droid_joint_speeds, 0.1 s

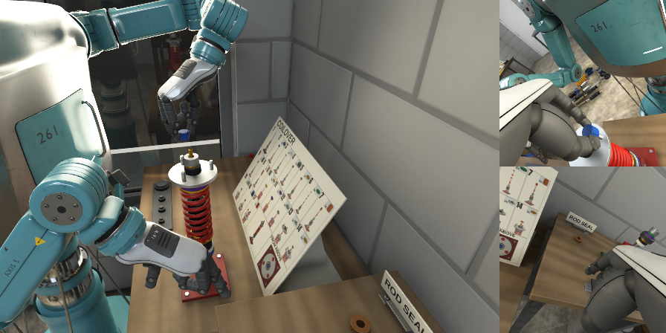R joints 17 17 -5 134 17 -102 23, 439 -220 920, 0 14 -99, 100 -4 0, 72, tips 15 -12 123, 16 105 124, 6 44 74. L joints 108 27 -93 100 131 -70 -60, 375 21 1064, 0 0 -100, 61 79 0, 6, tips 16 -31 124, 17 -59 126, 6 -45 63. Torso joints 303. Base. Camera 573 -535 1329, -10 85 -51, 99 12 0

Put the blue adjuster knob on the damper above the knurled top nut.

[0.01, 0.00, -0.01, 0.00, -0.01, -0.01, 0.00, 0.25, 0.000, 0.000, 0.000, 0.000, 0.000, 0.000, 0.000, 0.000, 0.000, 0.00, -0.36, 0.08, -0.49, 0.00, -0.03, 0.10, 1.00, 0.000, 0.000, 0.000, 0.000, 0.000, 0.000, 0.000, 0.000, 0.000, 0.000, 0.000, 0.000, 0.00]
